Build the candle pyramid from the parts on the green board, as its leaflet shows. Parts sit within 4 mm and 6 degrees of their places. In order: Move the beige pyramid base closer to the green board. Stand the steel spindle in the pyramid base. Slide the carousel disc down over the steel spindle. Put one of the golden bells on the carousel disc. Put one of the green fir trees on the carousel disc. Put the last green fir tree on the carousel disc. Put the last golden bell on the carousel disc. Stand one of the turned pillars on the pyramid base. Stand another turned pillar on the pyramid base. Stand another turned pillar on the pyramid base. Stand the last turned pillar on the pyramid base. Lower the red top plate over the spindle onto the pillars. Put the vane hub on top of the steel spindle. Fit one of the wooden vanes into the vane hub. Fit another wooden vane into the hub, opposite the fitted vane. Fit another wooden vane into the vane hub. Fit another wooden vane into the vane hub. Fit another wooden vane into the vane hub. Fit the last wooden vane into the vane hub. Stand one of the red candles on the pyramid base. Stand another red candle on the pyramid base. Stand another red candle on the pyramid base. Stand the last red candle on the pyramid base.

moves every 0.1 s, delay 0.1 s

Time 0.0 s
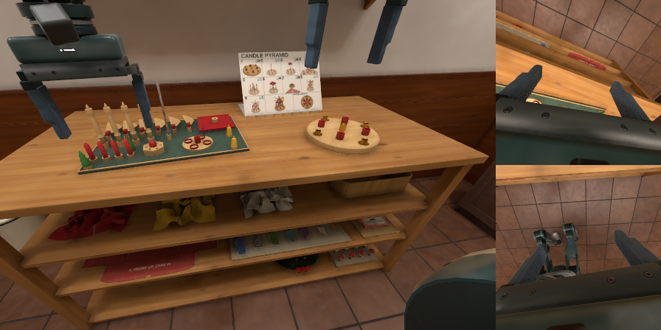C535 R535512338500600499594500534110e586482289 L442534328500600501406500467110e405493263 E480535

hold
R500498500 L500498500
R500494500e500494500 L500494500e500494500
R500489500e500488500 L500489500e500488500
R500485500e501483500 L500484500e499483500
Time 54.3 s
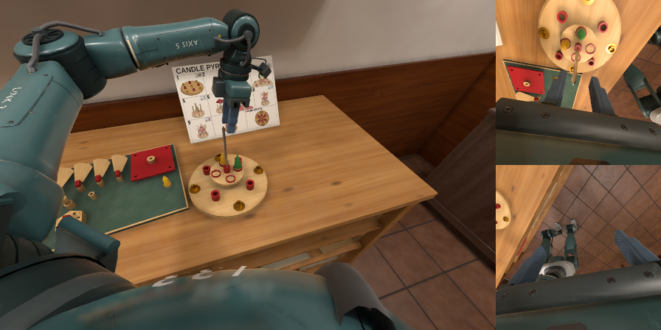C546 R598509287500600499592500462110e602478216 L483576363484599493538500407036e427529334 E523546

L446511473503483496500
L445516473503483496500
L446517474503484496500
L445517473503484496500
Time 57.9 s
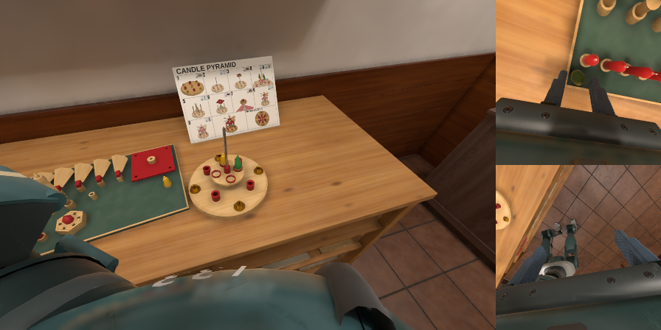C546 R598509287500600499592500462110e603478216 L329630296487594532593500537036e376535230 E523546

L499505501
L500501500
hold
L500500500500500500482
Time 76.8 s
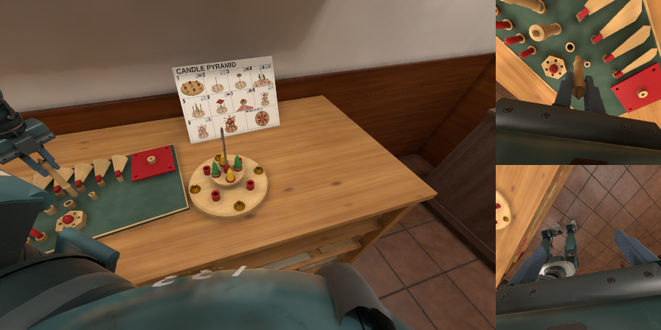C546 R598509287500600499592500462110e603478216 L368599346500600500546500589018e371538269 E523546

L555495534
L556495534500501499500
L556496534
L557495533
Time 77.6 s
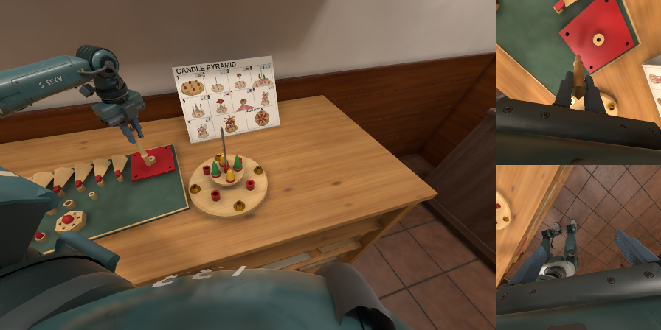C546 R598509287500600499592500462110e603478216 L418594374500600499547500588018e384539303 E523546

L563494515
L565495511
L563495507
L565495505
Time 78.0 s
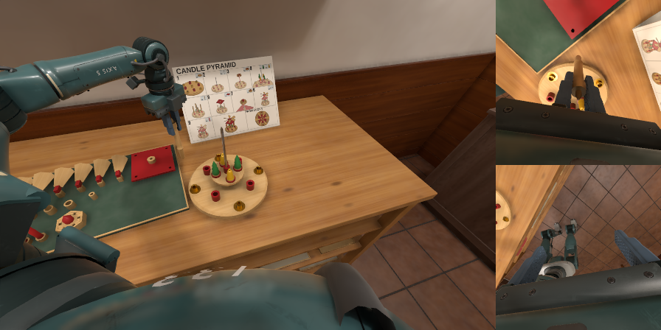C546 R598509287500600499592500462110e603478216 L446592380500600500547500588018e398538319 E523546

L565496504
L564497504e544495522
L562500503500501500500
L556503503
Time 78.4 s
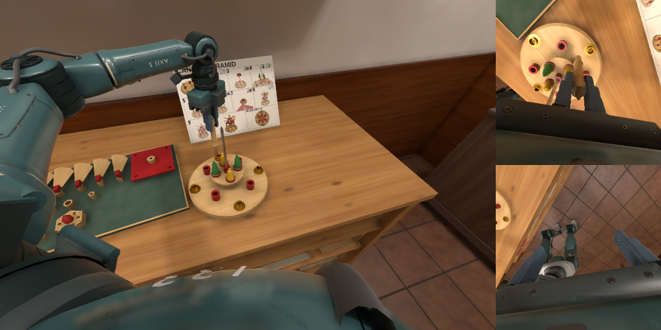C546 R598508287500600499592500462110e603478216 L475590381500600499547500588018e416536330 E523546

L540509502
L522513501
L508509501
hold
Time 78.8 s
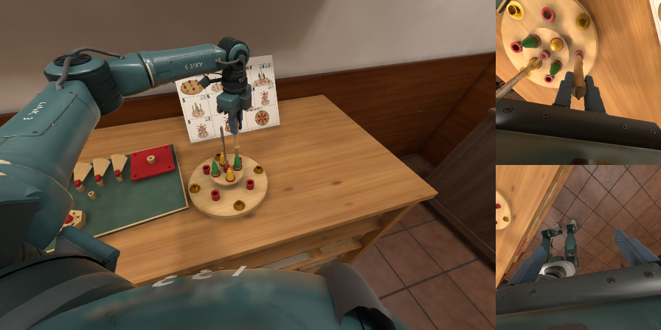C546 R598508287500600499592500462110e602478216 L490594382500600499548501588018e431537335 E523546

L500500500
hold
hold
L500502500
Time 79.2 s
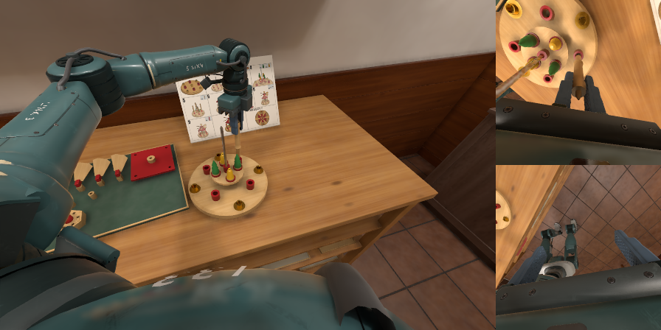C546 R598508287500600499592500462110e602478216 L490594382500600499548500588018e431538335 E523546

L500505499501500500500
L500506499
L499506499
L499505500500500499500
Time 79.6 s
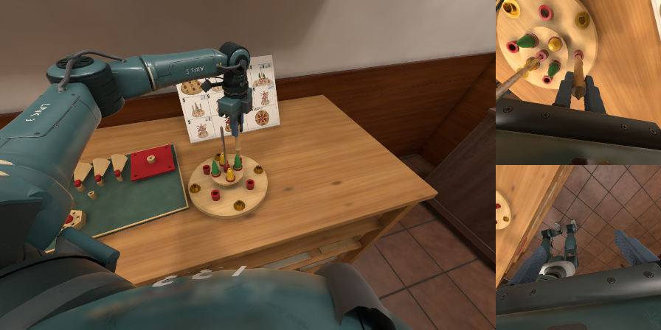C546 R598508287500600499592500462110e602478216 L490596382500600500548500588018e431538335 E523546

L500505500
L501505500
L501506500
L500506500
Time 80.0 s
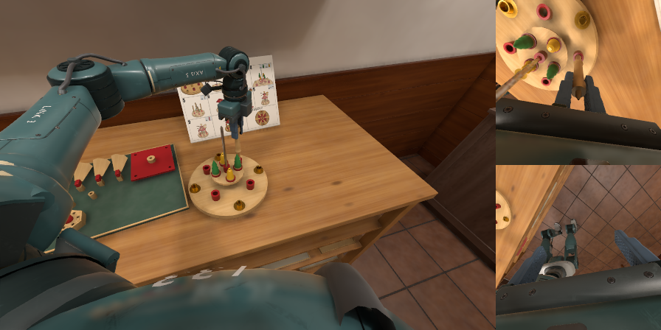C546 R598508287500600499592500462110e603478216 L490598382501600501548499588018e430539335 E523546

L500506500500500500500
L500506500
L500506500
L500505500
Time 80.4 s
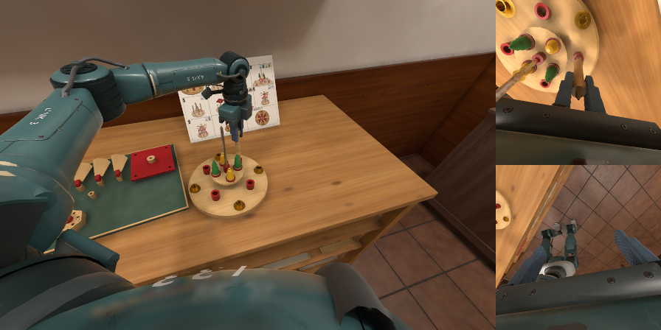C546 R598508287500600499592500462110e602478216 L490601382501600500548499588018e431541335 E523546

L500505500
L500504500
hold
hold
L500501500500500500516
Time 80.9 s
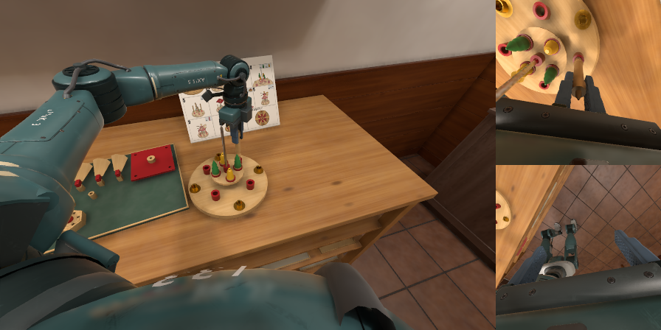C546 R598508287500600499592500462110e602478217 L490602382501600501548499588018e431541335 E523546

hold
hold
hold
L500497500
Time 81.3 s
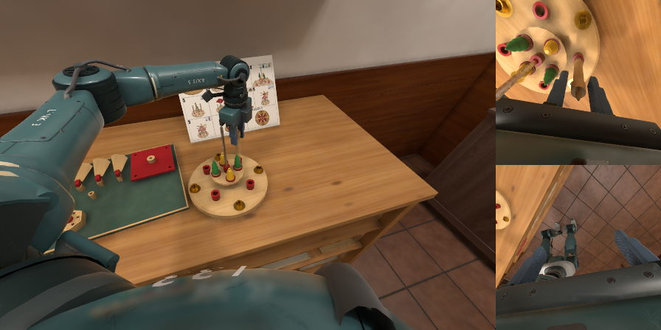C546 R598508287500600499592500462110e602478216 L490603382501600501548499588034e431542335 E523546

L500490500
L500481500
L500472500
L495470498
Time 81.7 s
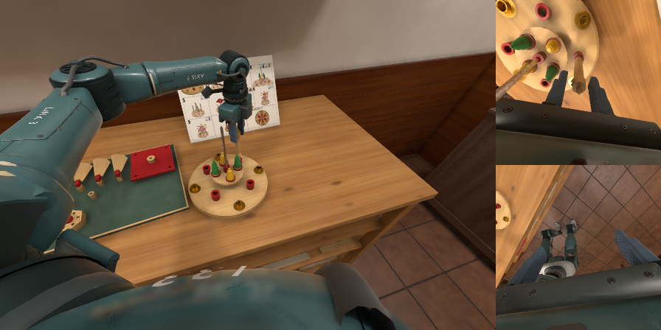C546 R598508287500600499592500462110e602478216 L490598382501600501548499588034e430540335 E523546

L480474494
L463482489
L449488484
L443493481500500500504
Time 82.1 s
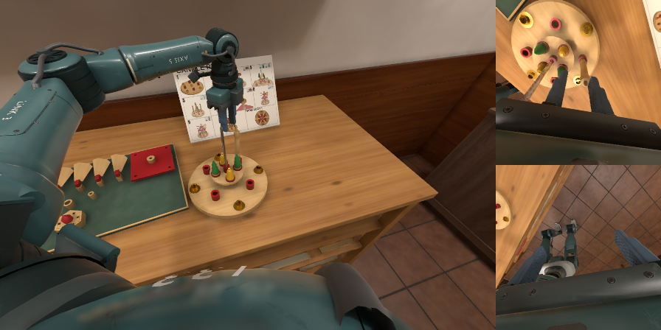C546 R598508287500600499592500462110e602478216 L481587379501600501548499588034e421535332 E523546

L442494480
L440494480
L441494481
L441495481
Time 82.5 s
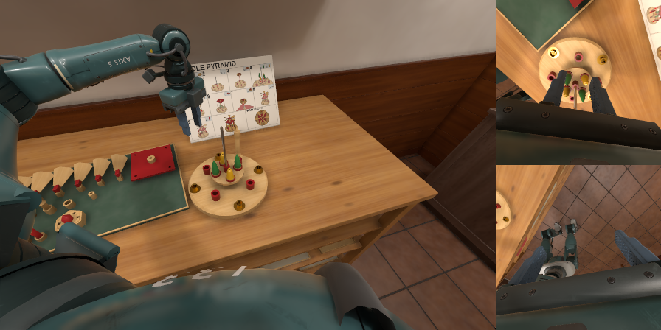C546 R598508287500600499592500462110e602478216 L456584371501600502548498588038e399536320 E523546

L440496481499500501500
L440497480
L441499481499500500500
L441501481
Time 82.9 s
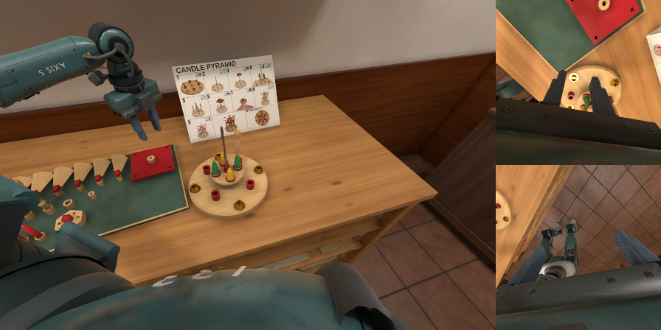C546 R598508287500600499592500462110e603478216 L429582362500600501548499588038e383537302 E523546

L442504481
L441506481
L440507481
Re500499500 L441508482e491504467
